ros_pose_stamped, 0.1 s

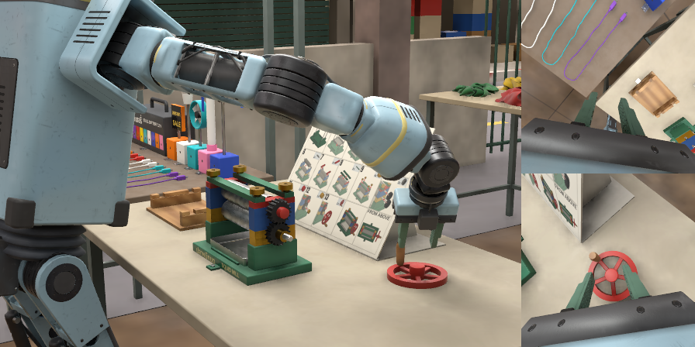R 418 -593 78, 34 37 -86, 73 -69 -1, 50. L 400 361 318, 0 0 -100, 26 -96 0, 38. Base. Camera -761 -1410 544, 67 71 -23, 73 -69 -2
right_pose: {position: {x: 0.4182, y: -0.5935, z: 0.0780}, orientation: {x: -0.887, y: -0.381, z: -0.237, w: 0.109}}
right_gripper: {position: 0.0500}
left_pose: {position: {x: 0.4000, y: 0.3608, z: 0.3179}, orientation: {x: 0.991, y: 0.133, z: -0.002, w: 0.002}}
left_gripper: {position: 0.0379}
base: {forward: 0.0000, left: 0.0000, turn_left: 0.000}

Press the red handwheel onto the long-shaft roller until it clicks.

right_pose: {position: {x: 0.4180, y: -0.5950, z: 0.0500}, orientation: {x: -0.882, y: -0.393, z: -0.236, w: 0.112}}
left_pose: {position: {x: 0.4000, y: 0.3608, z: 0.3189}, orientation: {x: 0.991, y: 0.133, z: -0.002, w: 0.002}}
base: {forward: 0.0000, left: -0.0001, turn_left: 0.000}
